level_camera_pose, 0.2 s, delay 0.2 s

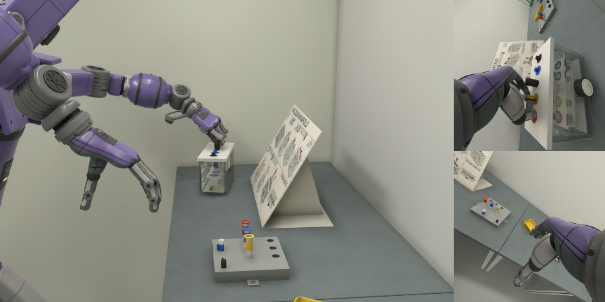R -189 298 780, 0 100 0, 100 0 6, 96, tips 15 -12 123, 21 106 124, 4 106 125, -13 107 122. L -24 403 1594, 54 83 16, -47 14 87, 5, tips 17 -32 106, 19 -59 108, 7 -44 68, -10 -41 62. Base. Camera 537, 0 26 97, 100 2 0
R453574445500600500600500506096t500500500i500500500m500500500r500500500 L494601648554583516453514587005t500500500i500500500m500500500r500500500 B500500500

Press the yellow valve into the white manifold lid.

L494600649554583516453514587008t500502500i499498500m500501502
